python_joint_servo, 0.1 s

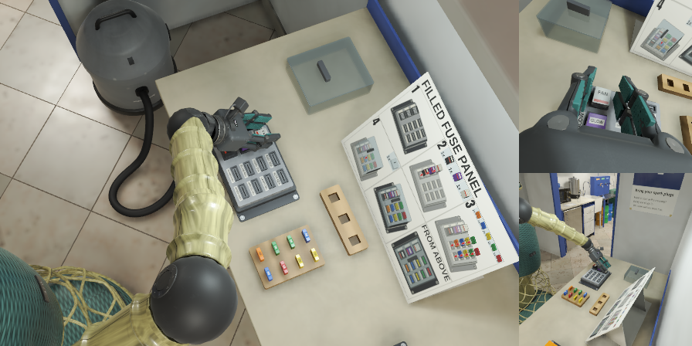R joints 130 5 49 108 67 59 117, 787 109 83, 75 -7 -65, -9 -100 1, 41. Torso joints 535. Camera 495 -358 1297, 18 29 -94, 88 -47 2
arm.servo_j([2.277, 0.082, 0.861, 1.890, 1.171, 1.028, 2.039])
arm.gripper.move(0.041)
torso.move(0.535)

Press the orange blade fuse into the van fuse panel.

pass
